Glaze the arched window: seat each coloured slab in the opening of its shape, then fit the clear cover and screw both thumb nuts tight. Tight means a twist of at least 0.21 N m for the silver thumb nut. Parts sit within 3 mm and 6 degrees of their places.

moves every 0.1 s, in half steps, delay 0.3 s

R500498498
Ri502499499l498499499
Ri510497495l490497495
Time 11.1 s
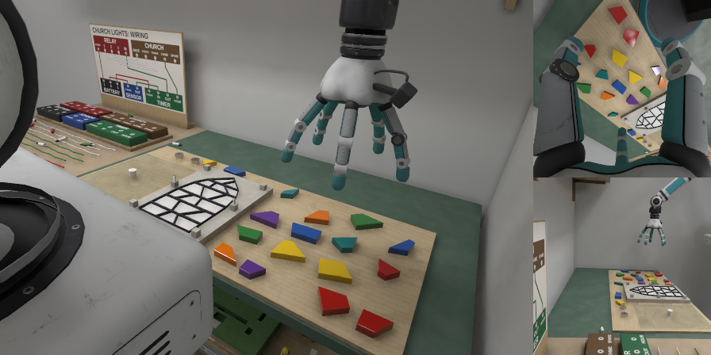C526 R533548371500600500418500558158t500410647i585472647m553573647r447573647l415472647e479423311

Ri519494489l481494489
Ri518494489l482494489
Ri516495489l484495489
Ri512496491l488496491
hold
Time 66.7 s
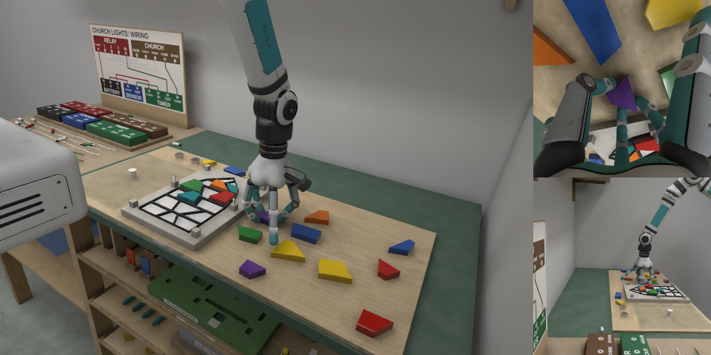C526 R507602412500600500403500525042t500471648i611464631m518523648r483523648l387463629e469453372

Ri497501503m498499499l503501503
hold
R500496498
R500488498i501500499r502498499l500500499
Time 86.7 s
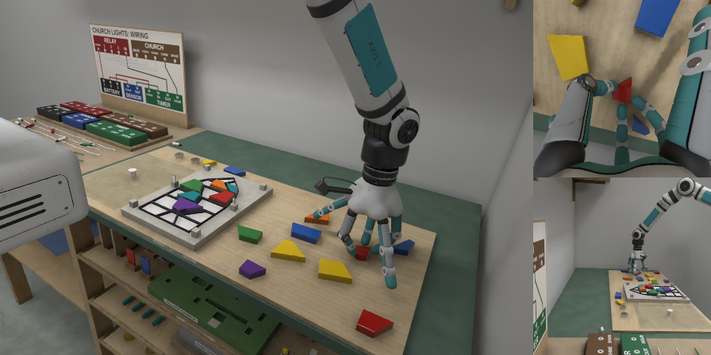C526 R554601384499600500590500544031t500477646i613464629m514519647r486519647l391464633e490464354

Ri494502505l500501500
Ri497501502
Rl499500499
hold
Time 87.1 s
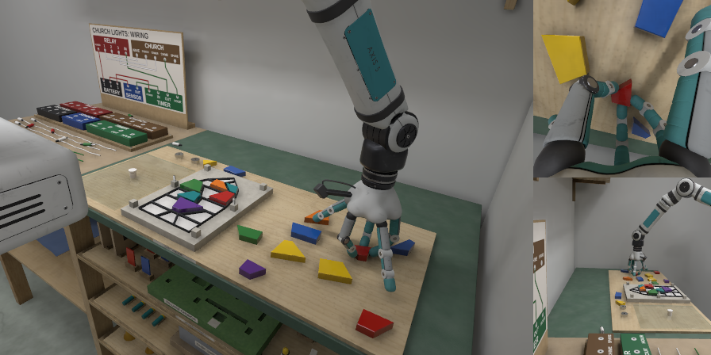C526 R554602384500600500590500544028t500478646i611464631m513517646r487518646l392465633e491465354

R498498498
R498490498
R494478500500498500500
R478448503500484500500
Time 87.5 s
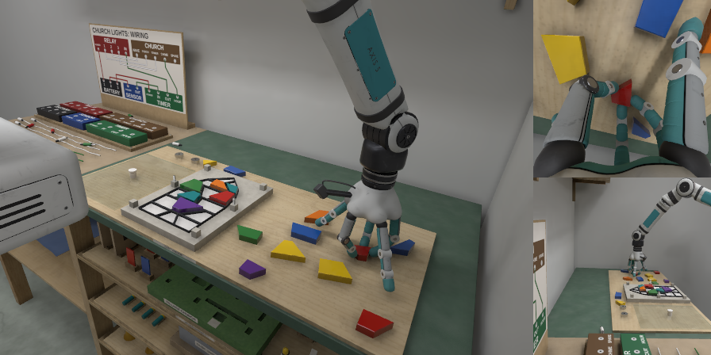C526 R554602384500600500590500544028t500478646i604466637m513517646r487518646l394466636e491465354

R454426508500466500500
R425434516500444500500
R401462521500426500500
R389484522500416500500
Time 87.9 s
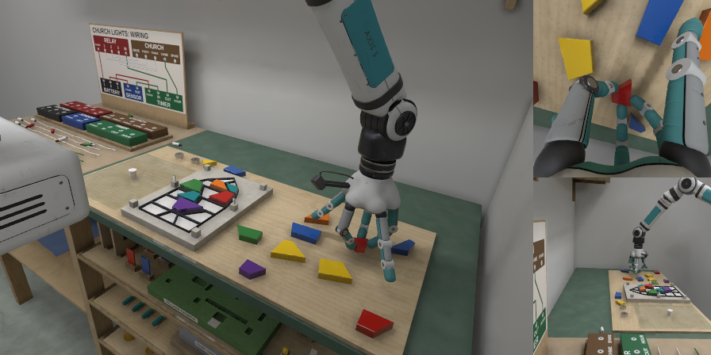C526 R551595384500600500586500551028t500478646i604467637m513517646r487518646l394466636e488461353

R387494522500414500500
R387498522500414502500
R389498522500414502500
R389498520500414500500
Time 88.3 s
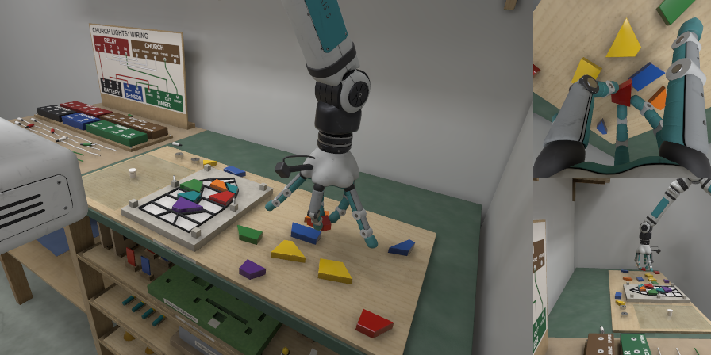C526 R530588389500600500546500589028t500478646i604467637m513517646r487518646l394466636e476447354

R389498520500414500500
R389498522500414502500
R389498522500414502500
R389500520500414500500
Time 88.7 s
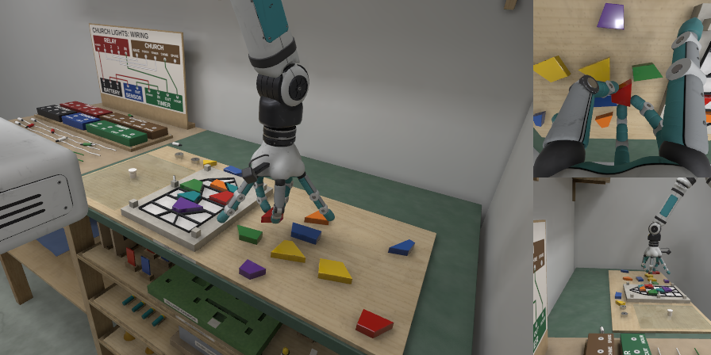C526 R509588393500600500491500600028t500478646i604467637m513517646r487518646l394466636e465439358

R389500520500414500500
R389498522500414502500
R389498522500416502500
R395502519500420502500
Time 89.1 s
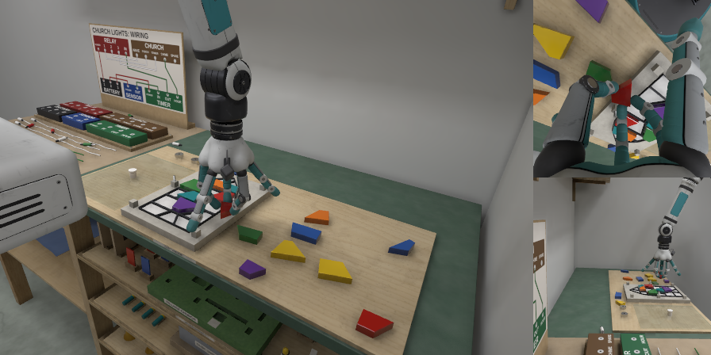C526 R482588398501600500427501568028t500478646i604467637m513517646r487518646l394466636e454435362

R405510517500426502500
R436518511500448502500
R466524504500474502500
R490518499502492502500
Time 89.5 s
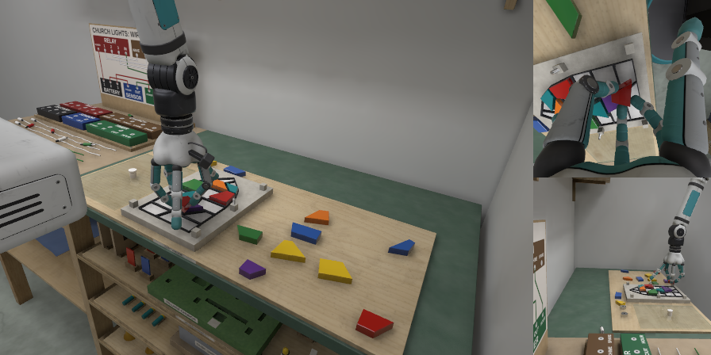C526 R458588403501600499401501513028t500478646i604467637m513517646r487518646l394466636e442432366

R498508498
hold
hold
hold
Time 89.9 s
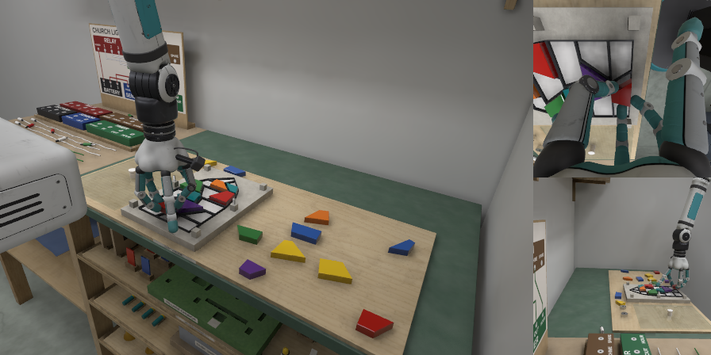C526 R451593404501600500400501494028t500478646i604467637m513517646r487518646l394466636e438434371

hold
R502498498
R504498496t500502499m498500500r502500500
R504498496
hold
Rm498499499
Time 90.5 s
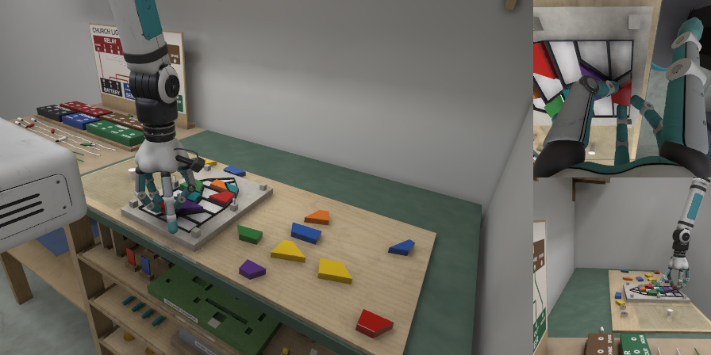C526 R451593404500600500400500495028t500478646i604467637m513517646r487518646l394466636e438435371

Rr501498499
hold
R502502496
R502506496r502499499
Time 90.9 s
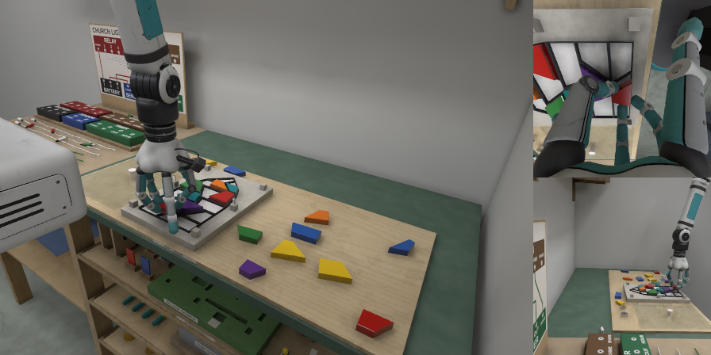C526 R452593404500600500400500495029t500478646i604467637m513518647r487519647l394466636e439435371

R500510498
R500512498
R500512498
R502508496
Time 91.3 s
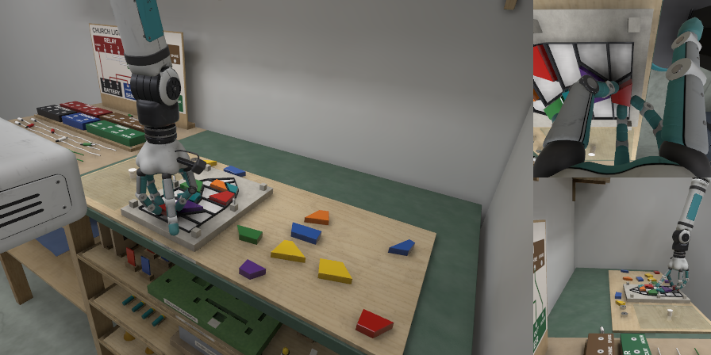C526 R452594404500600500400500495028t500478646i604467637m513518647r486518647l394466636e439435372

R502504498
R500502498
hold
hold
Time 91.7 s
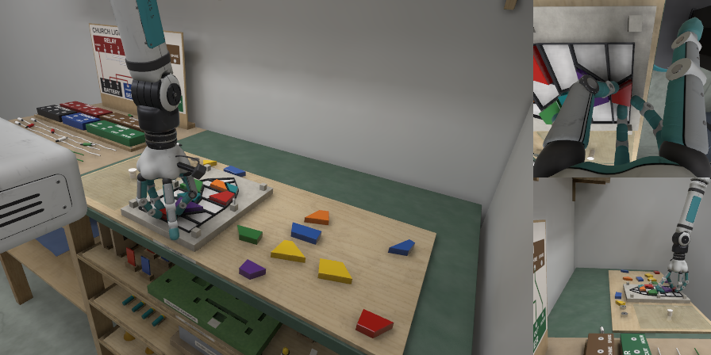C526 R452596404500600500400500495028t500478646i604467637m513518647r487518646l394466636e440437374

hold
R502500498t500501500i502499498m499499500r501499500l499499499
Rt500499500i501500500m500499500r500499500l499500500
Rm500501500r500501500
R500496496m500501500r499501500
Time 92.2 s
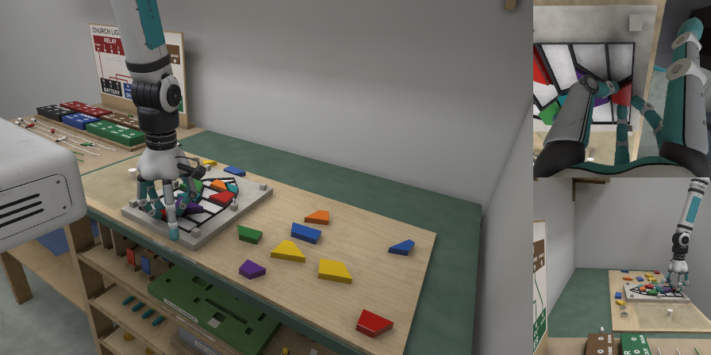C526 R452597404500600500400500495028t500478646i603467637m513518647r487518647l394466636e440437374

R500494496t500499500m501502500l500500501
R500492498t500498500i499500501r499502500l502500502
R500488498t500497501i503499497m502503500r498503500l498499498
R500482498i506498495l495498496
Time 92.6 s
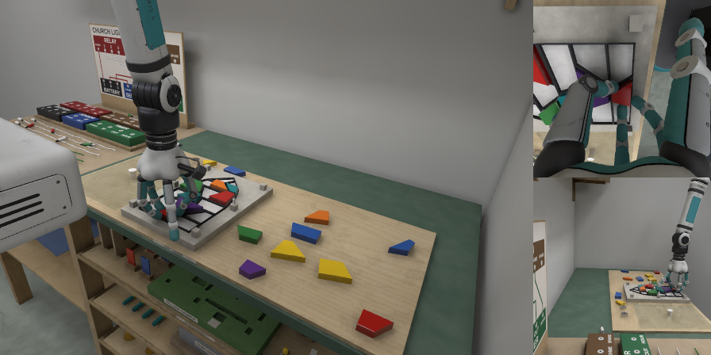C526 R452597404500600500400500495031t500477646i604467637m513519647r486519647l394466636e440437374

R500478498t500498501i505498496m502502500l493498494
R500480496t500498500i507497494l495498495
R502486496i504498496l497499497
R502492498i504499496l498499498
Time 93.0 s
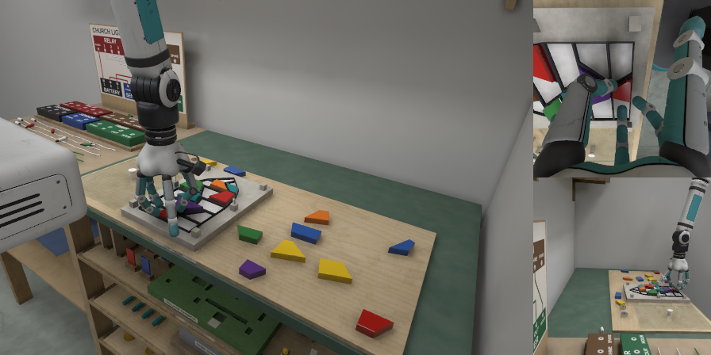C526 R452594404500600500400500495037t500475647i606466636m515521647r484522647l392465634e439436372

hold
R500496498
hold
R500498496
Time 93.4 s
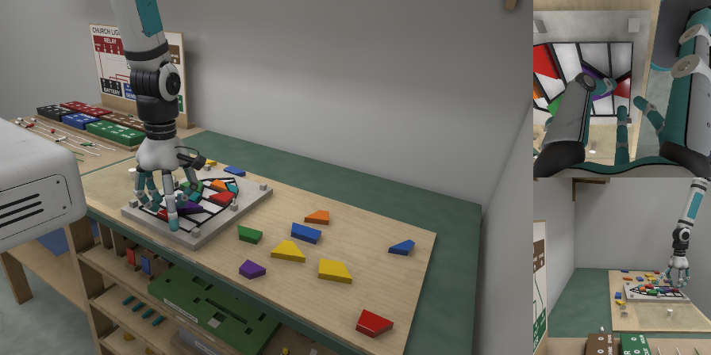C526 R452591404500600500400500495039t500473646i609464632m516522647r484522647l388464629e438434370

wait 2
Rt500497501m502503501r498502501
Rt500482505m510515504r490514504
Rt500459506m522530505r477532505
Rt500450500m527537501r472539501
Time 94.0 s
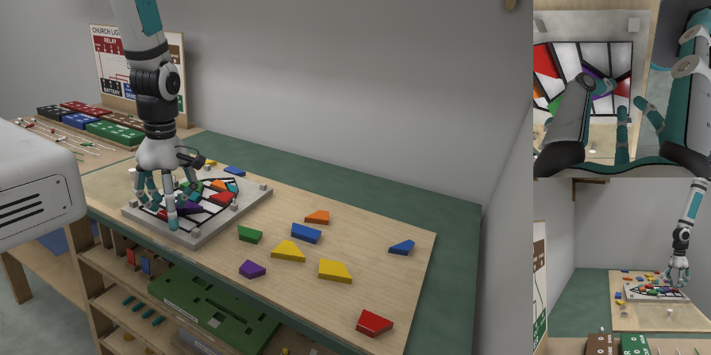C526 R452591404500600500400500495039t500473646i610465632m516522647r484522647l387463629e438434370

Rt500459495m526536495r474537495
Rt500476494m518524494r483523494
Rt500488497
hold
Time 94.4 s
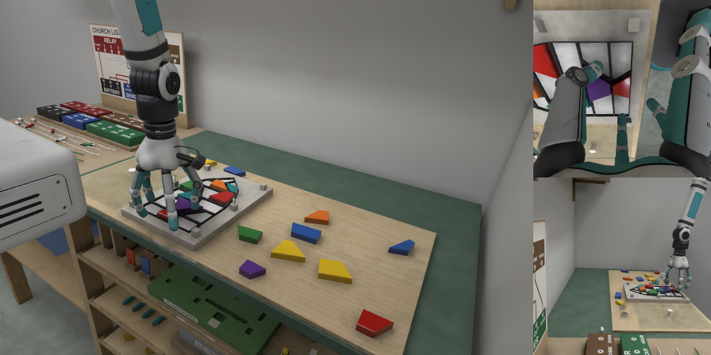C526 R452591404500600500400500495092t500443653i610465632m531542652r469543652l387463629e438434370

hold
R500496498t500504500m499500500r501500500
R502490496t500510500m497496500r503497500
R508484496500502500500t500512500m495494500r505494500
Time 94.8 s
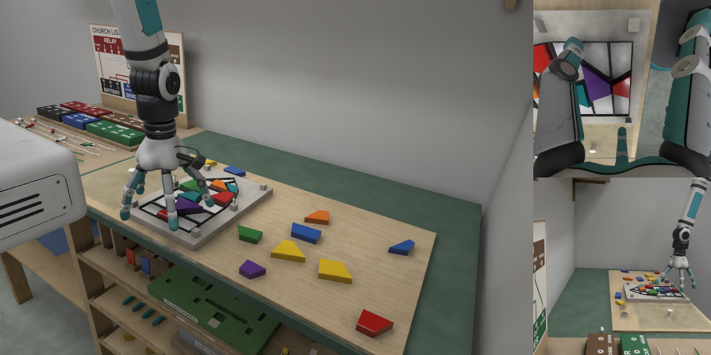C526 R452591404500600500400500495158t500409647i610465632m553572647r447572647l387463629e438434370

R516482493500506500500t500510500m494492500r505492500
R530488490500512500500t500507500m494492500r506492500
R540496490500516500500t500505500m494492500r506491500
R546498490500518500500t500504499m494491499r506491499
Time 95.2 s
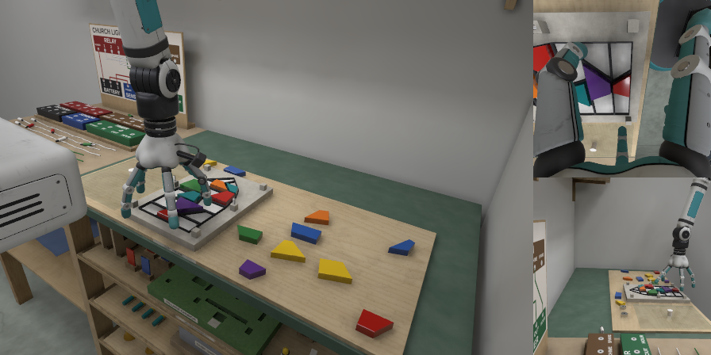C526 R452590404500600500400500495151t500419647i610465632m549568647r450569647l387463629e438433368

R545498488500518500500t500505500m494491500r506491500
R545498488500518500500t500506500m494491500r506492500
R545498488500518500500t500507500m493491500r506491500
R545498488500518500500t500507500m493491500r507491500
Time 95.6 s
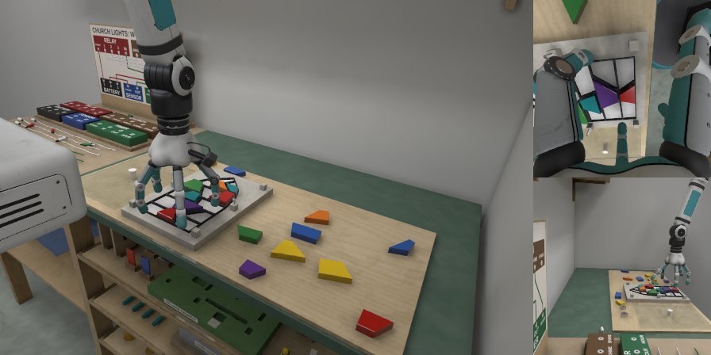C526 R460588403500600500400500506128t500427647i610465632m542558647r458558647l387463629e442432366

R545500488500518500500t500508500m493491500r507491500
R545500488500520498500t500508500m493491500r507491500
R545498488500520498500t500508500m493490499r507491500
R545498488500518500500t500508500m493490495r507490496
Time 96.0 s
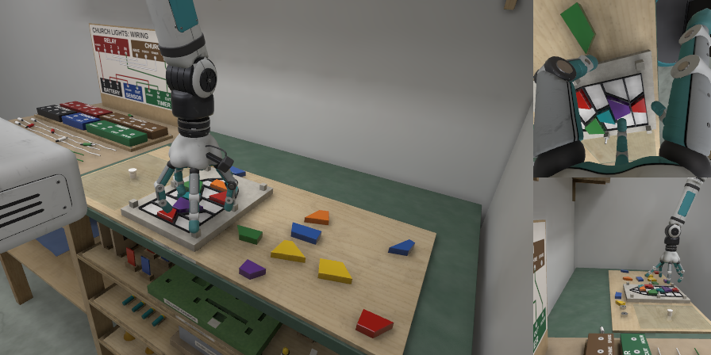C526 R470588400500600500402500520105t500435647i610465632m534547647r465547647l387463629e447433364

R545498488500518500500t500509500m493490491r507490492
R543498488500518500500t500510500m496495494r505493492
R545498488500518500500t500511497m498497494r503496494
R545500488500518498500t500511493m499498496r502498495
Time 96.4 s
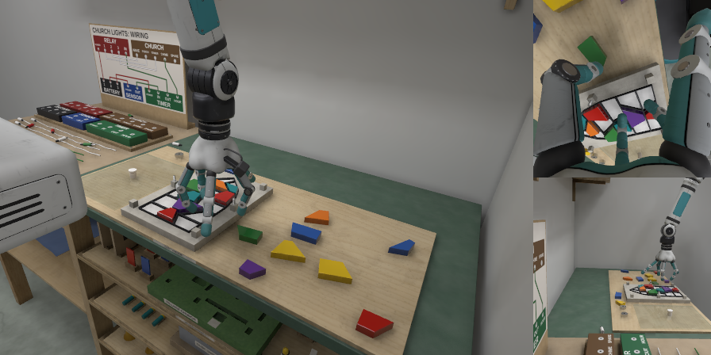C526 R480588398500600500406500533080t500445647i610465632m526535645r474536646l387463629e452434363

R545506488500518498500t500511489
R539524488500516500500t500504495
R534542490500514500500t500503496
R522546493500510500500t500501501i502499498m498498499r501498499l501500501
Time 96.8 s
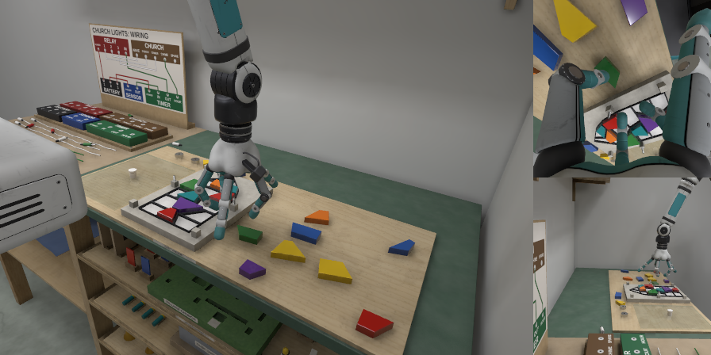C526 R488588396499600500410500545061t500457645i610465632m521529637r479529638l387463629e457436361

R510540497t500499500i503499497m499500500r499500500l500500499
R502524498t500501499r500499500
R500508498t500501498m501501501r499501501
R498500498t500501498i504499496l498499498
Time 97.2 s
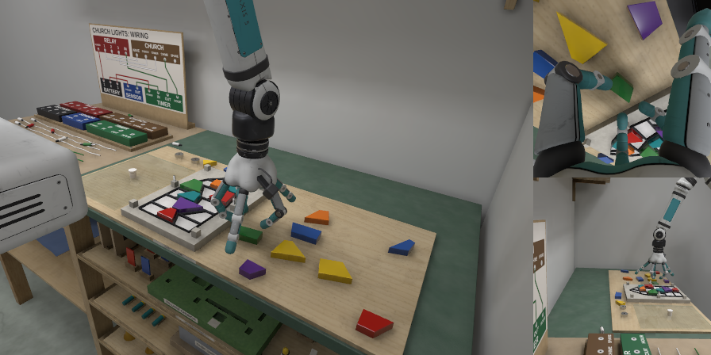C526 R497596395499600500416500555053t500465637i610465632m520527635r480528635l387463629e464442363

Rm501500500l498499498
hold
Ri502499498l496499496
hold
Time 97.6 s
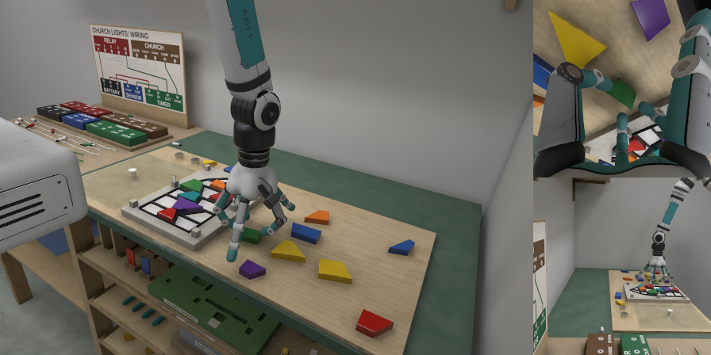C526 R497599395499600500417500555053t500466636i610465632m520528636r480528635l391464632e466444365

hold
R500504498i504499496
R500512498502502498500
R500518498
R498520498500500500500
R500514498
R500508498
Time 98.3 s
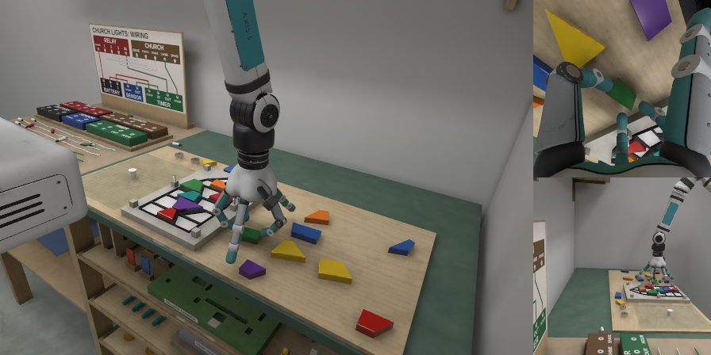C526 R497600395500600500417500555053t500466635i610465632m520527635r480528635l389464631e466445366

hold
hold
hold
Rt500504497i503499497m498498497r502497497l498499498
